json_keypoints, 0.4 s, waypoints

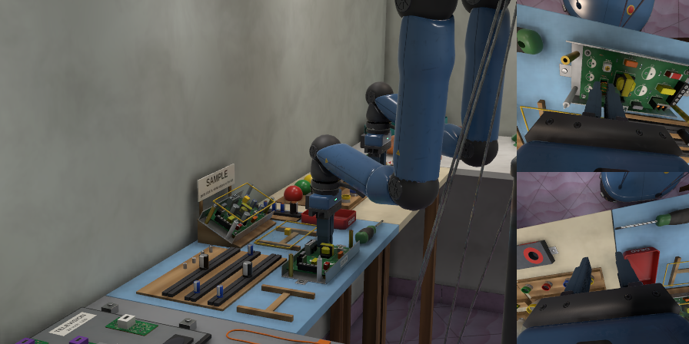R 370 -305 119, 0 0 -100, -9 100 0, 45. L 361 42 37, 0 0 -100, -8 100 0, 12. Base. Camera -392 1637 650, 49 -84 -24, -86 -50 -1
{"right": {"points": [369.7, -305.5, 239.3, 372.7, -337.6, 119.2, 366.7, -272.6, 119.4]}, "left": {"points": [360.9, 41.4, 156.8, 359.4, 57.7, 36.9, 362.0, 26.0, 36.8]}, "base": [0.0, 0.0, 0.000]}

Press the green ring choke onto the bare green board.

{"right": {"points": [370.0, -305.6, 239.1, 373.0, -337.7, 119.0, 367.0, -272.7, 119.2]}, "left": {"points": [361.3, 40.7, 148.6, 360.3, 50.9, 28.6, 361.9, 30.9, 28.6]}, "base": [0.0, 0.1, 0.000]}
